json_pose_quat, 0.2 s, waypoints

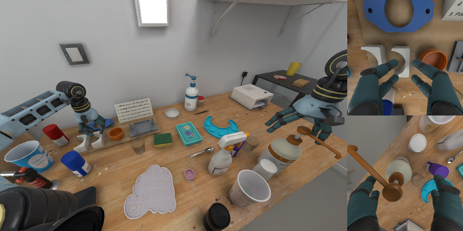R 544 -235 217, 0 0 -100, 0 100 0, 112, tips 18 -66 131, 19 66 131, -19 66 131, -19 -66 131. L 351 549 86, 0 0 -100, 71 -71 0, 27, tips 19 22 131, 19 -22 131, -19 -21 131, -19 21 131. Base. Head 23 39. Camera 132 35 511, 71 30 -63, 39 -92 0
{"right": {"position": [0.544, -0.235, 0.217], "rotation": [0.001, 0.000, -1.000, 0.001], "gripper": 0.112, "thumb": [0.018, -0.066, 0.131], "index": [0.019, 0.066, 0.131], "middle": [-0.019, 0.066, 0.131], "ring": [-0.019, -0.066, 0.131]}, "left": {"position": [0.351, 0.549, 0.086], "rotation": [0.001, -0.924, -0.383, -0.002], "gripper": 0.027, "thumb": [0.019, 0.022, 0.131], "index": [0.019, -0.022, 0.131], "middle": [-0.019, -0.021, 0.131], "ring": [-0.019, 0.021, 0.131]}, "base": [0.000, 0.000, 0.000], "head": [0.400, 0.681]}

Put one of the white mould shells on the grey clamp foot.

{"right": {"rotation": [0.000, 0.000, -1.000, 0.000], "thumb": [0.018, -0.066, 0.130]}, "left": {"position": [0.352, 0.548, 0.078], "index": [0.019, -0.021, 0.131], "ring": [-0.019, 0.022, 0.131]}, "head": [0.399, 0.681]}
